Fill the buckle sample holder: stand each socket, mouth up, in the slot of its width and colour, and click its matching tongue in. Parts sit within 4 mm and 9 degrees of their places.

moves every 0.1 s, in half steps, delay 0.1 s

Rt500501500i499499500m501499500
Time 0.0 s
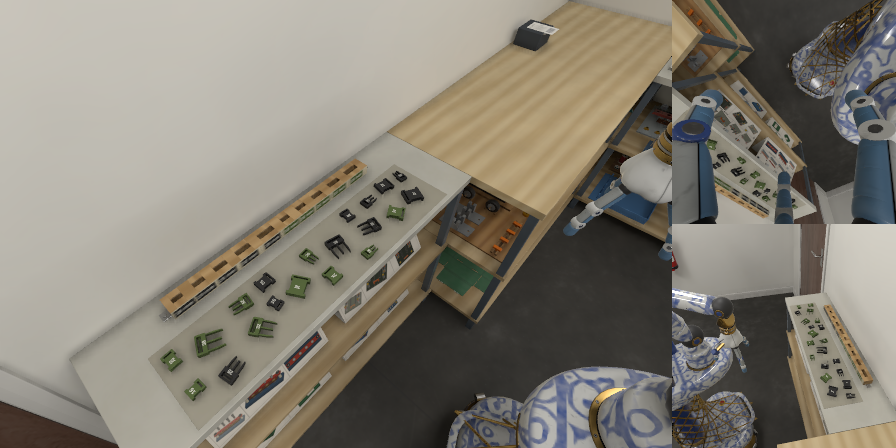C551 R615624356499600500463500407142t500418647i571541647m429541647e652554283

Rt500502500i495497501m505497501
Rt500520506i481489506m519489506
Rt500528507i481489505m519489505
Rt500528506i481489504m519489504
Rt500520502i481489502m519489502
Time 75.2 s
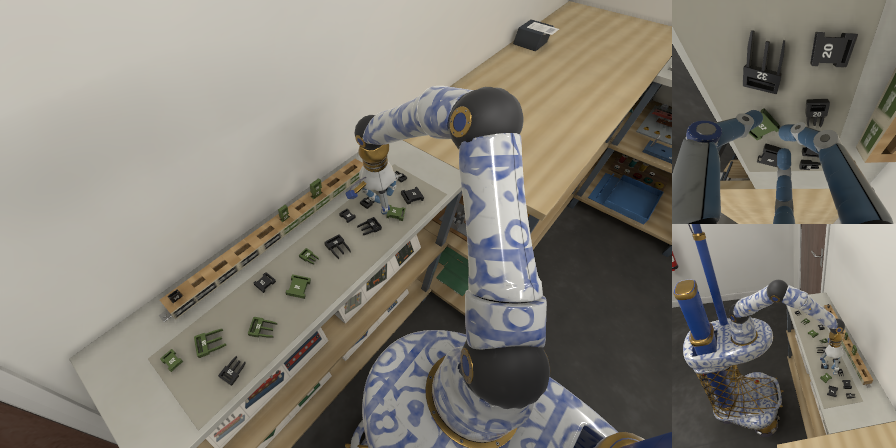C551 R524687429516598507479496598033t500464647i502501643m469518647e548578363

R512526500479496493500
R508518499489500495500
hold
hold
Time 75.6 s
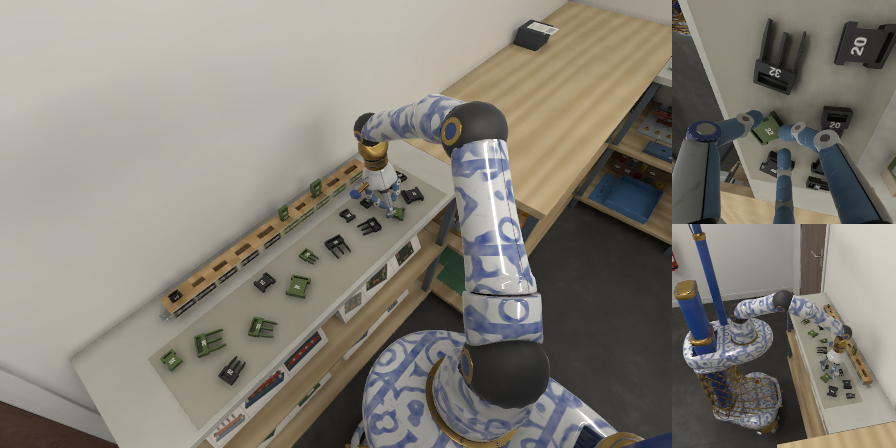C551 R527692428520598494477510597033t500464647i502501643m469518647e549588370

hold
R498502502
R496506503
R495508505
R496510503
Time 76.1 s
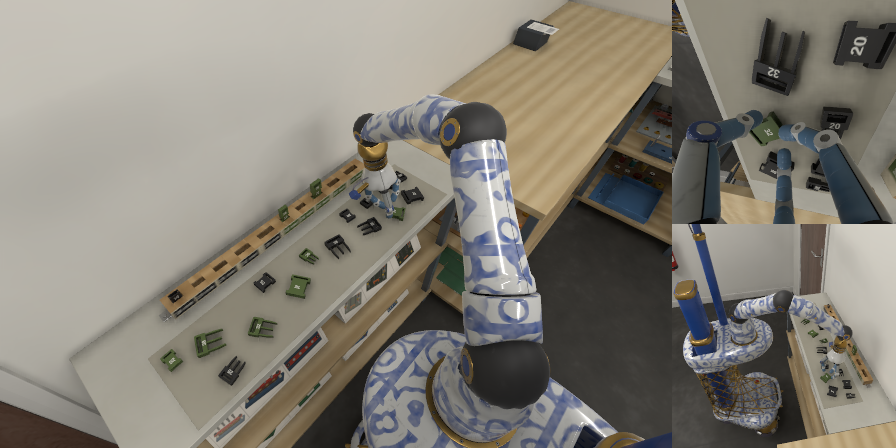C551 R527692429521598494477510597033t500464647i502501643m469518647e548589371

R498510500
R500510500
R500510500
R500510500
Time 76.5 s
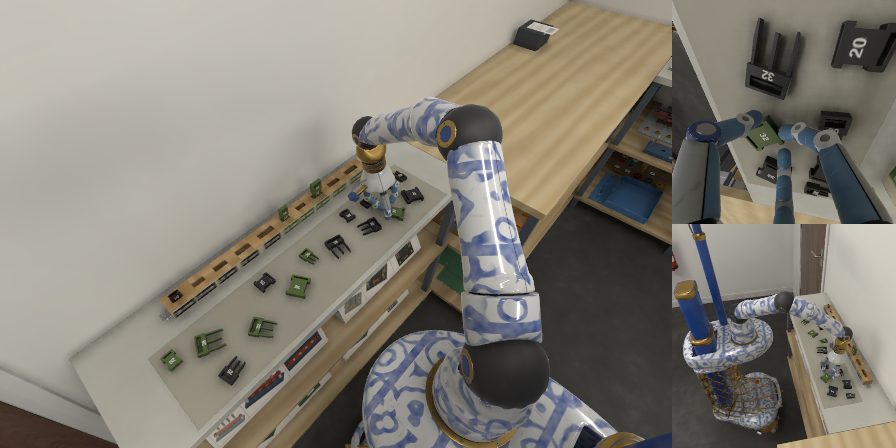C551 R526695429521598495477510597033t500464647i502501643m469518647e547590372

R500510500
hold
hold
hold
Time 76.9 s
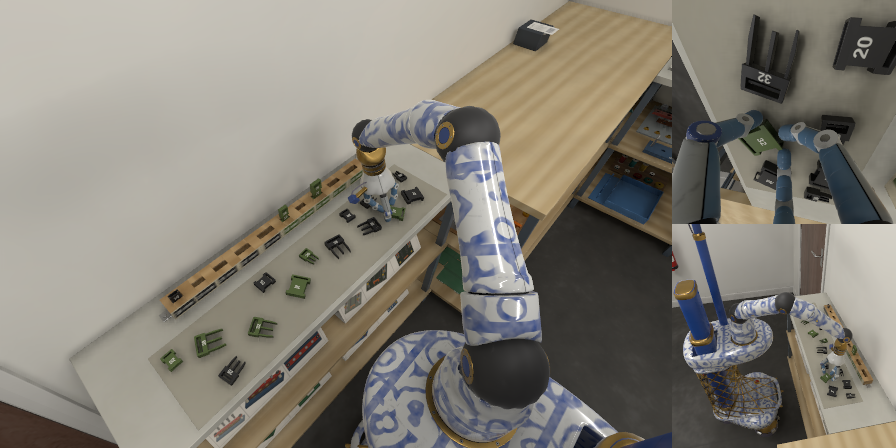C551 R526696429521598494477510597033t500464647i502501643m469518647e547591372

Rt500506500m504497500
hold
Rt500506500m504497500
Rt500505500m504497500
Rt500506500
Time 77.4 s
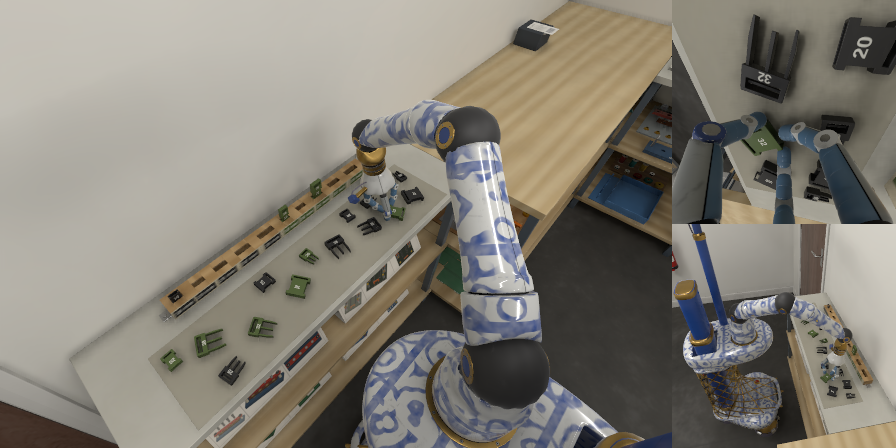C551 R526696429521598495477510597027t500470647i502501643m472517647e547591372

Rt500507499m505496499
Rt500508498m506495498
Rt500508497m505494498
Rm505493498
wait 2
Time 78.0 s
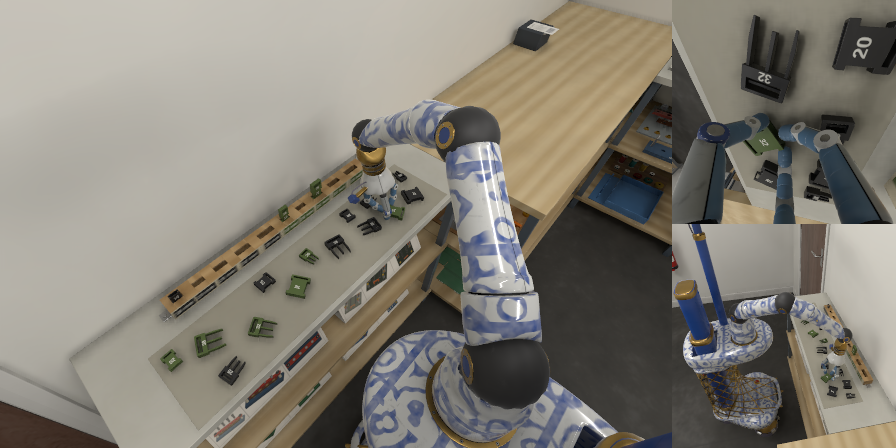C551 R526696429521598495477510597026t500472647i502501643m472518648e547591372

R496480503508500503500
R491460505517500508500
R483446507531502518500
R473446512542502528500
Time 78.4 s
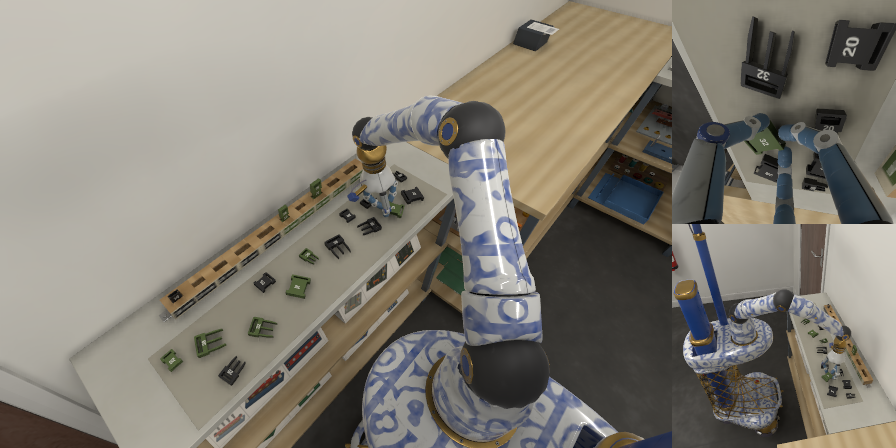C551 R525691430517599503477501597026t500472647i502501643m472518648e549583367

R468450515548506536500
R466454519546508542500
R464458519543510548500
R465460521540510555500
